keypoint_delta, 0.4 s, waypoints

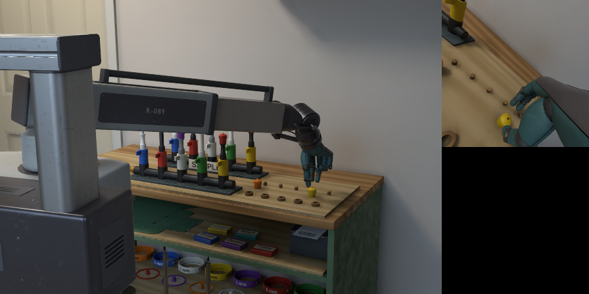R 257 484 1633, 0 100 0, 49 0 87, 37, tips 15 21 122, 23 73 123, 7 73 122, -8 31 78, -18 33 70. Base. Camera 1384, 0 23 97, 100 1 0

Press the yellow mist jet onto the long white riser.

R500513499503500507496500495t500504500i500496500m500496500r500500499l500500500 B500500500
